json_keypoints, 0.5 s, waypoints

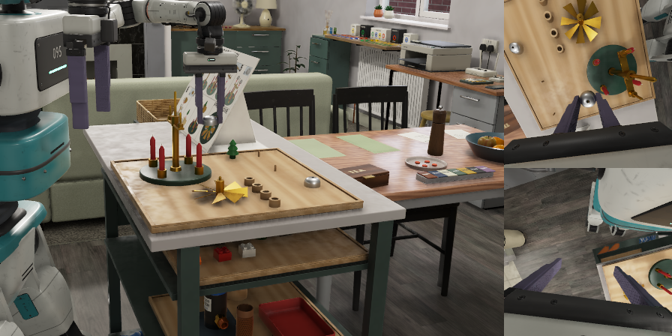R 260 -160 1123, 0 0 -100, 0 100 0, 128. L 412 348 1007, 1 0 -100, -97 -25 -1, 39. Camera 568 -1217 1357, -3 96 -29, 100 4 3
{"right": {"points": [259.7, -160.0, 1243.3, 259.6, -233.8, 1123.2, 259.7, -85.8, 1123.4]}, "left": {"points": [410.9, 348.6, 1126.6, 383.4, 341.1, 1006.5, 440.2, 355.7, 1006.8]}}

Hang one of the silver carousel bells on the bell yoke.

{"right": {"points": [259.3, -160.0, 1243.5, 259.3, -233.9, 1123.4, 259.4, -85.9, 1123.6]}, "left": {"points": [317.6, 320.9, 1202.3, 290.4, 312.8, 1082.5, 342.8, 328.3, 1082.1]}}
